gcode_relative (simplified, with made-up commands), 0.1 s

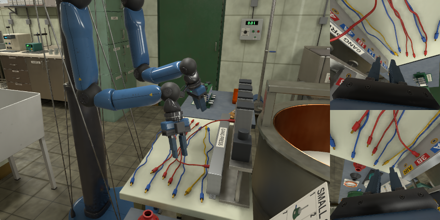R 460 -239 124, 26 -28 -92, 73 68 0, 27. L 468 118 175, 26 29 -92, -75 66 0, 27. Base. Camera 645 -945 584, -30 88 -37, 95 32 0

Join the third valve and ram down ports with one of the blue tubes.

T1 G91 G1 X-1.3 Y-9.8 Z-2.3 A-0.1 B-0.3 C-3.8 S27.1
T2 G91 G1 X-3.5 Y15.8 Z-8.0 A-0.1 B0.1 C4.2 S27.1
